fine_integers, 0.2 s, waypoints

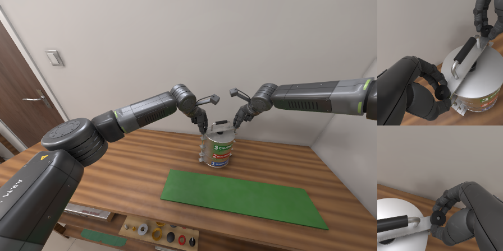R 641 -244 215, 9 22 -97, 93 -36 0, 21, tips 14 29 124, 25 64 125, 7 67 125, -10 41 57, -21 41 52. L 598 -75 214, -8 -23 -97, -96 29 1, 21, tips 17 -29 124, 24 -65 125, 6 -65 125, -10 -40 57, -21 -41 52. Base. Head -1 29. Camera 118 -2 552, 84 -1 -55, -1 -100 0
64055,-24431,21487,-24711,-16874,-3069,2124,1352,2922,12405,2461,6437,12542,666,6655,12516,-955,4114,5711,-2143,4053,5213,59815,-7472,21367,17516,-23526,2015,2098,1656,-2869,12406,2424,-6450,12519,583,-6483,12492,-994,-4047,5743,-2147,-4064,5247,0,0,0,-90,5128

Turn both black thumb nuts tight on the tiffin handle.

64025,-24538,21534,-25635,-15600,-3171,613,1952,4822,11805,2269,5533,12241,600,5609,12125,-1055,4214,5611,-2113,4066,5195,59913,-7450,21333,16337,-24291,1846,609,1456,-4969,11706,2254,-5321,12130,578,-5480,12080,-1034,-4082,5684,-2147,-4164,5147,5,1,-1,-93,5128
